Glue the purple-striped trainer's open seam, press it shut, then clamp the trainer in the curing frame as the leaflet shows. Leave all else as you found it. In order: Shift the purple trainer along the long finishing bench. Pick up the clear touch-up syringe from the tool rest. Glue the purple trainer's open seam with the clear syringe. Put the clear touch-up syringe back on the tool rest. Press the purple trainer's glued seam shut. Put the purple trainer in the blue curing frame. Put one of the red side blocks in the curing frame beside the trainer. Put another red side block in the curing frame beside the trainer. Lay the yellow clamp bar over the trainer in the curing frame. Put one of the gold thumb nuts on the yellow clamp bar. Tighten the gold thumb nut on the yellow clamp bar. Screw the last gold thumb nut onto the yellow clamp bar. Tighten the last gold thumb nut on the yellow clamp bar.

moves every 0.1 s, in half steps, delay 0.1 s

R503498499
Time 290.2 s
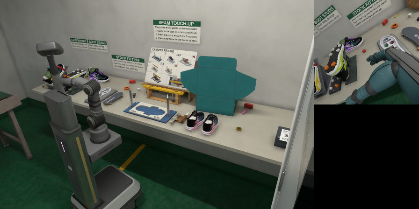C529 R312674679436531571577531555080t513490603i518589604m503590605e390653592

R503496499
R503486499e500488500
R502472501e500474500
R502456501e500458500
R502444501e500450500
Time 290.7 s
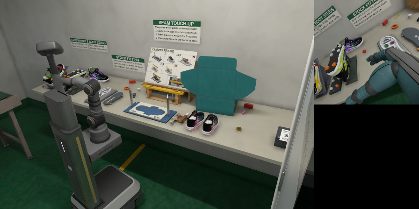C529 R312672678437532571577531555080t513490603i518589604m503590605e390651592

R503438499e500446500
R503436499e500444500
R504440501e500444500
R502442501e500444500
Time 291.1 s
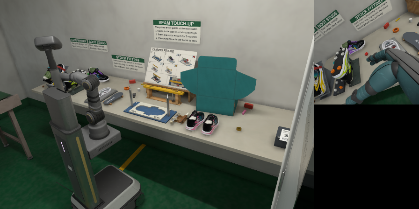C529 R311664678437532571577531555080t513490603i518589604m503590605e390643592

R503444502e500444500
R502444501e500444500
R503442499e500444500
R503444499e500444500
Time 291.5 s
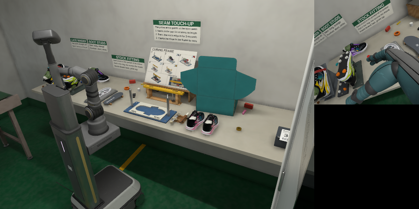C529 R311654679437532571577531555080t513490603i518589604m503590605e390634592

R503444499e500444500
R503444499e500444500
R503444502e500444500
R503444502e500444500
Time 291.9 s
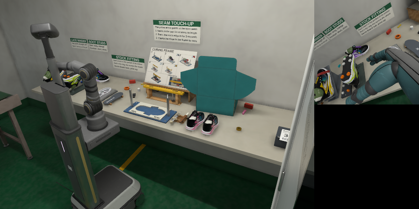C529 R311644678437532571577531555080t513490603i518589604m503590605e390624592

R503444502e500444500
R503448499e500444500
R503458499e500446500
R503472499e500462500
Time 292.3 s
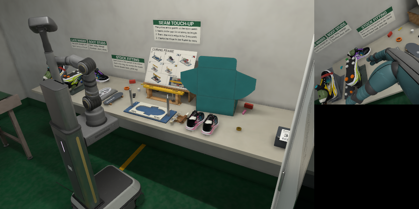C529 R312635679437532571577531555080t513490603i518589604m503590605e390615592

hold
hold
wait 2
R502494504503500499500
R501486517508498498500
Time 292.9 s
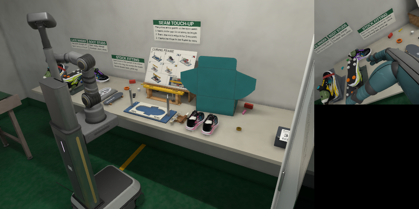C529 R311632679437532571577531555080t513490603i518589604m503590605e390610592

R496472536517496497500
R494458556526494493500
R489444574535490487500
R488436590544486481500e462496521
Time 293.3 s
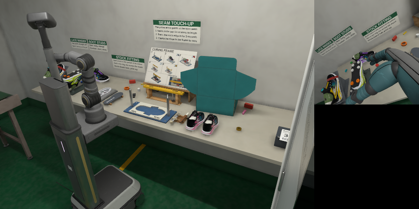C529 R311629682436529571577527558080t513490603i518589604m503590605e388610593

R487432604548482474500e456496526
R489436615551478467500e455498535
R493446623549476455500e460500550
R501462630545472446500
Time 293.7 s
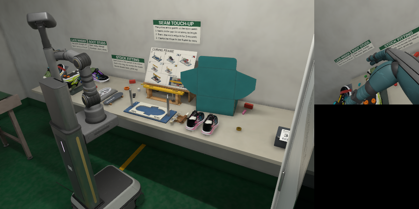C529 R308617699433518572573499569080t513490603i518589604m503590605e382610597

R516484635539472437500
R537514637530472429500
R566544640519474421500e499512581
R597572636507478416500e516516585
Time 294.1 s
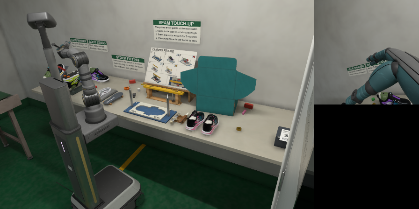C529 R309614720429526566555461574080t513490603i518589604m503590605e377610608

R635594633496484416500
R670608620486492416500
R701616602479498419500
R723618583471506424500e560524559
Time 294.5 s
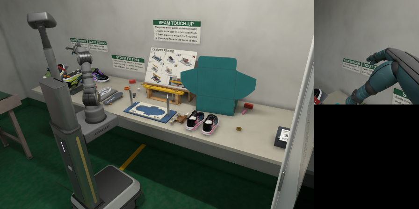C529 R327628742442557559523442578080t513490603i518589604m503590605e380613622

R736614560469510431500e566526549
R738604540467516437500e564524537
R728590519469518446500e559524527
R703574505472518455500e551520517
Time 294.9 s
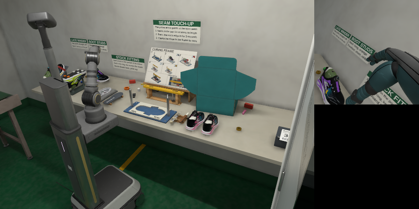C529 R365648753473583548504451587080t513490603i518589604m503590605e390617630

R669556494475518465500e543518511
R628540491482514473500
R583524490488510482500
hold
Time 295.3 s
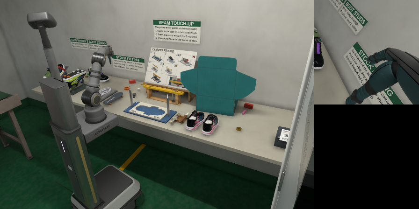C529 R395659753497593537503463593080t513490603i518589604m503590605e398620633

R517502497
hold
hold
hold
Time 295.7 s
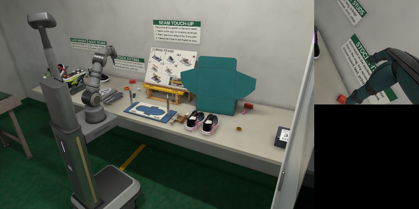C529 R401661752502594534503466594080t513490603i518589604m503590605e399621633

hold
hold
hold
R502498497
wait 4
Rt500497499i500504498m500501499
Rt500490495i500511494m500507496
Rt499485491i500517489m500515491
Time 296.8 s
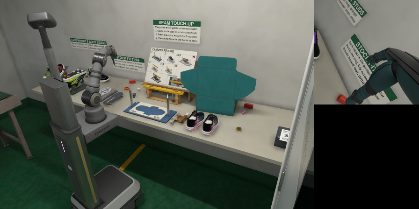C529 R401661752502594534503466594080t513489603i518590604m503590605e399621633

Rt500483489i500518488m500517489
Rt500488490i500514490
Rt500493493i500509492m500509493
Ri500507493
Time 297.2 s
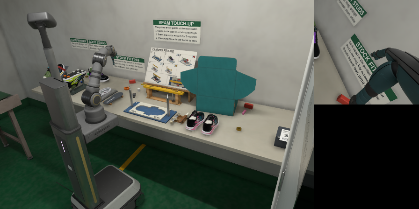C529 R401661752502594534503466594080t512472593i518605596m503606595e399621633

Ri500506493
Rt501499499
hold
Ri500499500 B500503501
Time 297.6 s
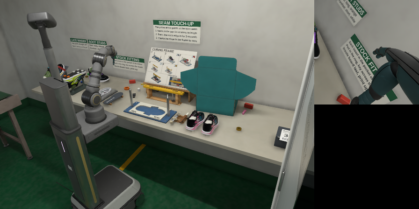C529 R401661752502594534503466594080t513469589i518612589m503611591e399621633

Ri500498501 B500509502
B501519504
B502529506
B502539508
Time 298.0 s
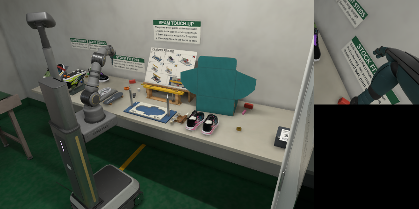C529 R396661755501594534503466594080t513469589i517610590m503611591e397621635

B502548509
B502556511
B502563512
B502568514
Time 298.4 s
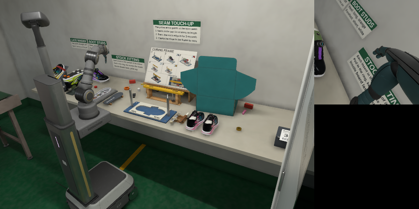C529 R381661767501594534501466594080t513469589i517610590m503611591e382621648

B503572515
B503574515
B503576515
B503576515
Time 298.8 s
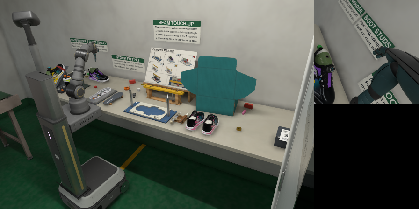C529 R353661786499594534497466594080t513469589i517610590m503611591e360621667

B503575515
B503572515
R503498499 B502567514
B502561513
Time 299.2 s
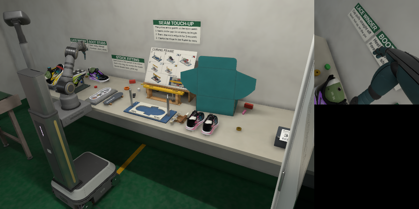C529 R319661808498594534493466594080t513469589i517610590m503611591e335621687

B502555511
B502548509
B502539507
B501529506
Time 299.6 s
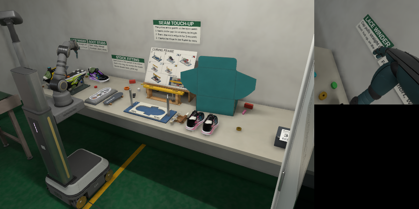C529 R297661821497594534490466593080t513469589i517610590m503611591e315621701

B501518504
B500508502
hold
hold
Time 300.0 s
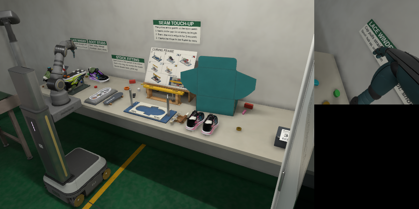C529 R290661824497594534489466593080t513469589i517610590m503611591e307621706

hold
hold
R532522495494512501500t500504504i500495504m500494504
R562546490486524503500t500510508i500490508m500489508
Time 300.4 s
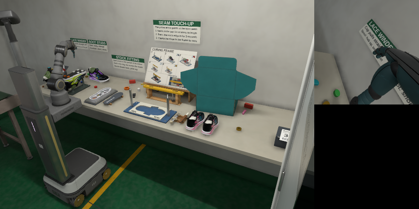C529 R290661824496594534489466593080t513469589i517610590m503611591e307621706

R588566486481534504500t500511509i500488509m500488509
R594572485478538505500t500509506i500488508m500488508
R596572485478538505500t500506504i500488508m500488508
R596574485478538505500i500494504m500495503
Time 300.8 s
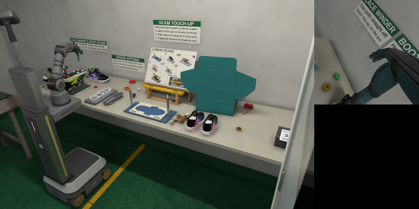C529 R304671822500597525507475597080t513480598i517597600m503597601e307621707

R596574485478538505500t500504502i500495503m500495503
R595574486479538503500t500505503i500496502m500497501
R591570486479536503500t500506503i500498501m500499500
R585564487482534502500t500504501i500493503m500496501
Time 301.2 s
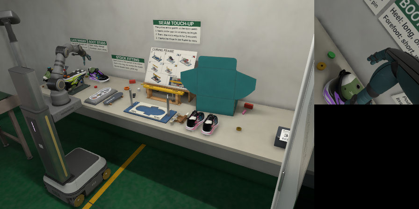C529 R319684819501599512528488595080t513485601i517590604m503591605e308624710

R575556488483530503500t500501500i500499500m500499500
R563548491486524503500t500504501i500498501
R548536493489518502500t500501501i500503499
R538526494492514502500t500502501
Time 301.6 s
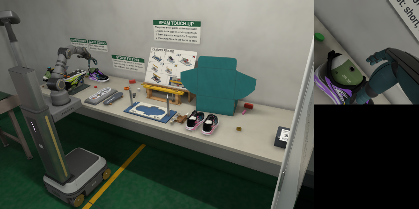C529 R330692817500600504542497591080t513488602i517587605m503589605e310628715

R522514495t500500501
R512508496
hold
hold
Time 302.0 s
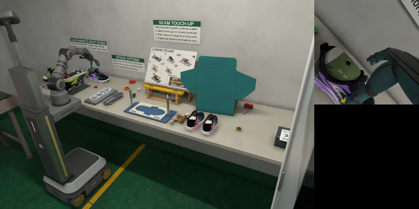C529 R335696816500600500548500588080t513489603i517589604m503590605e311630717

hold
R502518504
R502538508
R504556512
R504560512
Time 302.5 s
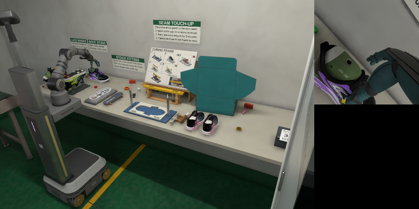C529 R335698817500600500548500588080t513490603i517589604m503590605e311631718

R505556511
R503550507
R502542504
R502534501
